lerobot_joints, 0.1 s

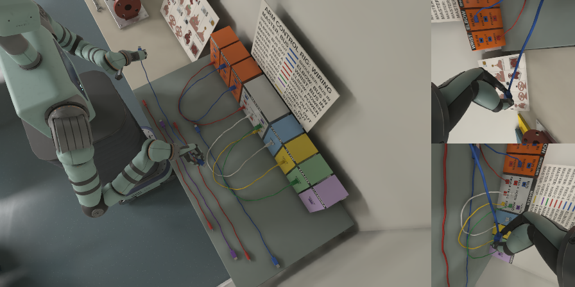R joints -21 31 1 135 12 -72 2, 336 -408 958, 28 -72 -64, 93 36 0, 6, tips 13 25 104, 13 50 105, 6 38 53. L joints 10 23 -54 131 9 -134 57, 333 180 954, 24 72 -65, -95 32 0, 7, tips 12 -25 104, 13 -50 105, 6 -37 56. Torso joints 346. Base. Camera 243 -695 2058, 16 28 -95, 88 -48 1
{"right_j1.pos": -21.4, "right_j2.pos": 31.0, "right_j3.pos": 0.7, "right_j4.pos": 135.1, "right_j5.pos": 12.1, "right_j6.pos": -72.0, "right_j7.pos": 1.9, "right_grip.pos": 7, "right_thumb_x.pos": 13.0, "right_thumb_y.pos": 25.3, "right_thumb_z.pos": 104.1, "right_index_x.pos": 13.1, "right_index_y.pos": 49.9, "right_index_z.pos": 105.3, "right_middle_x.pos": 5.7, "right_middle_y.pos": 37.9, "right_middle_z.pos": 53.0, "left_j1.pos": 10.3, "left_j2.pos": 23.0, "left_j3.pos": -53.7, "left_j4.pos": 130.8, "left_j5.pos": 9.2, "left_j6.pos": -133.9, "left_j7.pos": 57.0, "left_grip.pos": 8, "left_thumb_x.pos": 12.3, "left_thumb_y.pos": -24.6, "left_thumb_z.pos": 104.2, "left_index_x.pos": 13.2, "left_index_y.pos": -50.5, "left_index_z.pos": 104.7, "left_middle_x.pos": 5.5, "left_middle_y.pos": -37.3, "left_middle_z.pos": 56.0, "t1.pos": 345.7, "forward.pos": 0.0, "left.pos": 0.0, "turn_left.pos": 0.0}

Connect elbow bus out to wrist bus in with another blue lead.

{"right_j1.pos": -21.6, "right_j2.pos": 31.4, "right_j3.pos": 1.0, "right_j4.pos": 134.8, "right_j5.pos": 12.4, "right_j6.pos": -71.4, "right_j7.pos": 1.9, "right_grip.pos": 0, "right_thumb_x.pos": 13.6, "right_thumb_y.pos": 36.3, "right_thumb_z.pos": 101.1, "right_index_x.pos": 15.3, "right_index_y.pos": 39.7, "right_index_z.pos": 101.2, "right_middle_x.pos": 5.7, "right_middle_y.pos": 38.0, "right_middle_z.pos": 53.0, "left_j1.pos": 10.5, "left_j2.pos": 22.5, "left_j3.pos": -53.9, "left_j4.pos": 130.5, "left_j5.pos": 9.1, "left_j6.pos": -134.3, "left_j7.pos": 56.9, "left_grip.pos": 0, "left_thumb_x.pos": 13.3, "left_thumb_y.pos": -28.6, "left_thumb_z.pos": 103.2, "left_index_x.pos": 13.8, "left_index_y.pos": -46.1, "left_index_z.pos": 103.4, "left_middle_x.pos": 5.5, "left_middle_y.pos": -37.4, "left_middle_z.pos": 55.3, "t1.pos": 345.8, "forward.pos": 0.9, "left.pos": 12.1, "turn_left.pos": 0.0}
